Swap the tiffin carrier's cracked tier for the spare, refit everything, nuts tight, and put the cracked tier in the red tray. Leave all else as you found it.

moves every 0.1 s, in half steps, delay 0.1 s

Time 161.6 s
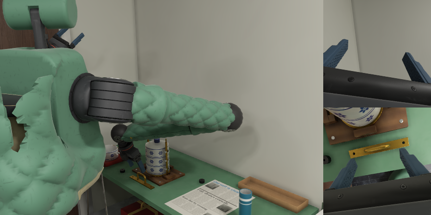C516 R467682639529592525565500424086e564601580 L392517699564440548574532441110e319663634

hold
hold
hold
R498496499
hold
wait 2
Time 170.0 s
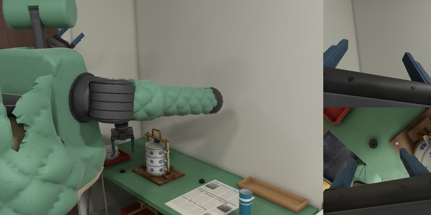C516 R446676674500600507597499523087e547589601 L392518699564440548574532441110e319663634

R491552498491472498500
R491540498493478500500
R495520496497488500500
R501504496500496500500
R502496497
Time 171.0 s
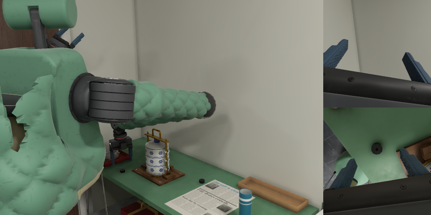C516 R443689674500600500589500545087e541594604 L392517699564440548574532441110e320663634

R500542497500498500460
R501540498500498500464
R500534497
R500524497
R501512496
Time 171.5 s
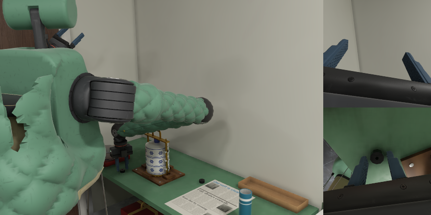C516 R443700674500600500589500546038e538600604 L392518699564440548574532441110e320663634

hold
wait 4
R501498498500500500462
hold
R500496497
hold
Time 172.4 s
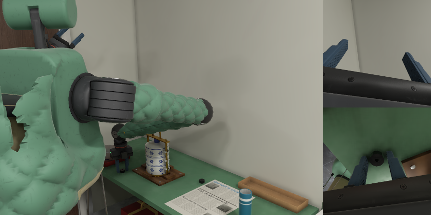C516 R443701674500600500589500546028e538601604 L392518699564440548574532441110e320663634

hold
hold
R501486498
R501464498
R507442498502492501500
R514428498500480500500e514456505
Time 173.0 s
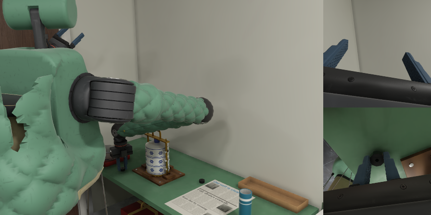C516 R443698674500600500589500546026e539600604 L392518699564440548574532441110e320663634

R517426501500470500500e512450507
R520436503500464500500
R522446501500462500500
R523448503500464500500
R522450501500464500500
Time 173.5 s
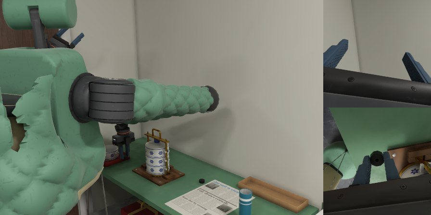C516 R447681675500600500572500569026e545587603 L392518699564440548574532441110e319663634

R524448501500462500500
R524448501498462499500
R523448503498464499500
R522450501500464500500
R523450500500464500500
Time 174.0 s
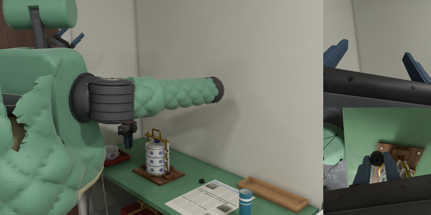C516 R454668676500600500544500590026e549577602 L392517699564440548574532441110e319663634

R524450501500464500500
R526452502500464500500
R528450504500462500500
R529454502500464500500
R529454502500464500500
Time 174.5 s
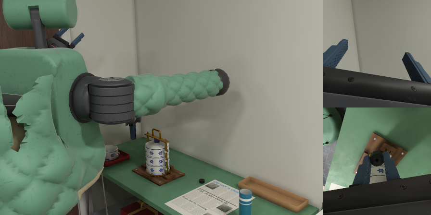C516 R460655677500600500510500599026e554568598 L392517699564440548574532441110e319663634

R529456502500464500500
R533456503500464500500
R535456504500462500500e508478493
R535456504500462500500e509478492
R535456504500464500500e510484490
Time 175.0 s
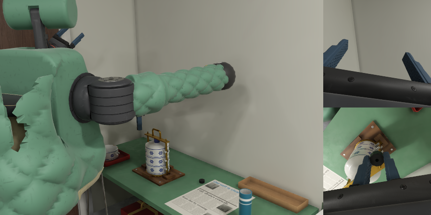C516 R469643679500600500475500597026e559561594 L392518699564440548574532441110e319663634

R535460504500466500500e509486492 Le499500502
R533470503500466500500
R529486502500472500500
R517508501500484500500
R508518499501492498500
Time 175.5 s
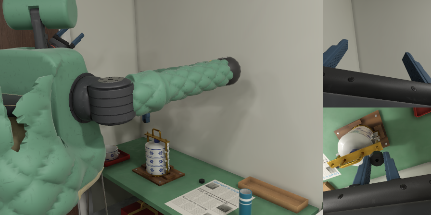C516 R477635681500600500446500584026e563556590 L392517699564440548574532441110e319663634

hold
hold
hold
R501498496
hold
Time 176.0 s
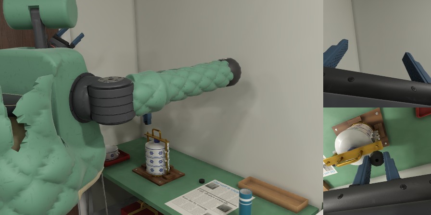C516 R478638681501600501443500582026e563557590 L392517699564440548574532441110e319663633

hold
R501498496
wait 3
R501514498
R501532498
R500540497
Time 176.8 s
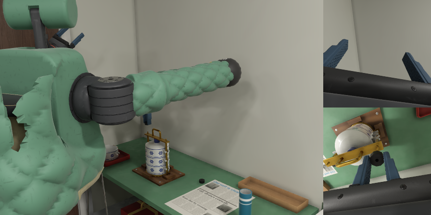C516 R478639681501600501443500582026e563558590 L392517699564440548574532441110e319663633

R500534497
R501528496
R501520496
R501514496
R500512497
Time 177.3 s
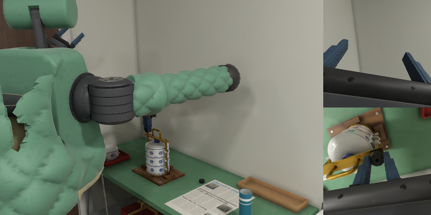C516 R478649681500600501443500582026e562564591 L392518699564440548574532441110e319663633

hold
R502500497
hold
hold
R502500497500546500500
R502500497499592502500e490512510
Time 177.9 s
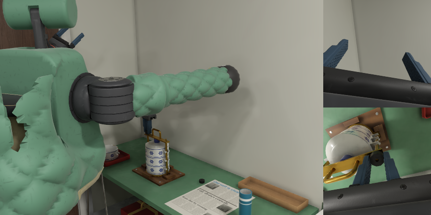C516 R478651681500600501443500582026e562565591 L392518699564440548574532441110e319663633

R502500497500608500500
R502500497500610500500
R502500497500610500500
R502500497500610500500e491514508
R502500497500610500500 Le501500506
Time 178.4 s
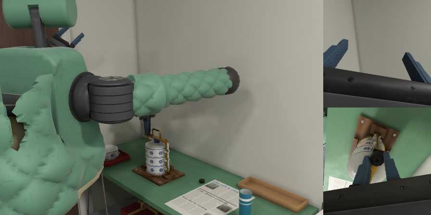C516 R478651681501600500535500594026e562566591 L392517699564440548574532441110e319663633

R502500497500612500500e492514507
R502500497500610500500 Le501500506
R501500498502610501500e492514507
R502500497500610500500 Le501502506
R502500497500610500500
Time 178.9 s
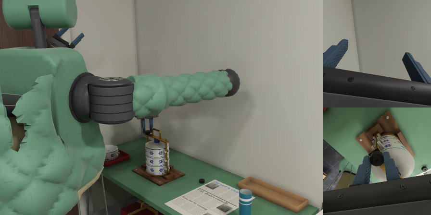C516 R478651681500600500598500518026e563568590 L392518699564440548574532441110e319663633

R502500497500608500500e494516505
R502500497500608500500
R502500497500610500500
R502500497500610500500e492518507
R502500497500610500500
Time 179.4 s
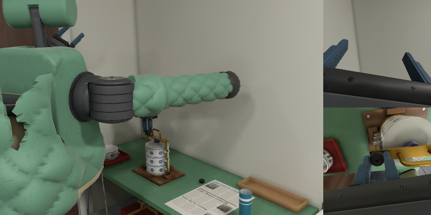C516 R478651681500600500565500424026e563571590 L392517699564440548574532441110e319662633

R502500497500610500500
R502500497500610500500e494516505
R502500497500602500500
R502500497500564500500
hold
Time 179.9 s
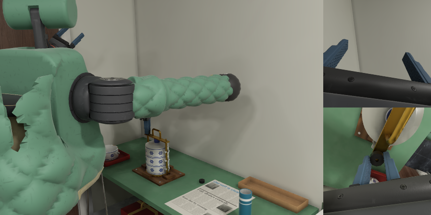C516 R478651681500600500470500405026e563573589 L392518699564440548574532441110e319663633

hold
hold
R502500497500500500512
hold
hold
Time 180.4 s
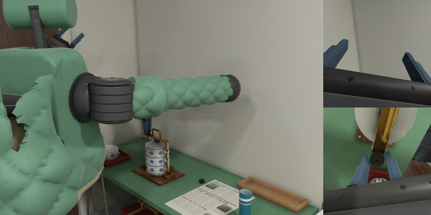C516 R478651681500600500460500408038e563574589 L392517699564440548574532441110e319663633

hold
R501496496501476498500
R501496496501432498500
R500496497500402500500e494492508
R500496497500394500500
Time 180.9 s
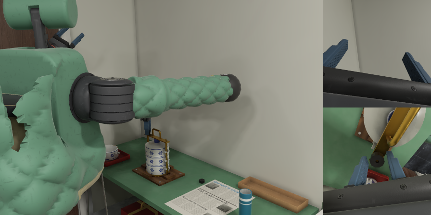C516 R478651681500600500493500400038e563573589 L392517699564440548574532441110e319663633

R500496497500394500500
R500496497500392500500
R502496497500394500500
R502496497500394500500e494492508
R501498496500392500500 Le498498499
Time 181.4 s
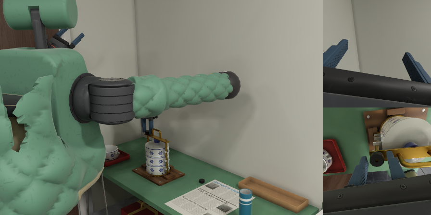C516 R478651681500600500580500440038e563571590 L392517699564440548574532441110e319663634

R500496497500392500500
R501496498502394501500
R502498497500394500500
R502496497500394500500
R500496497500394500500
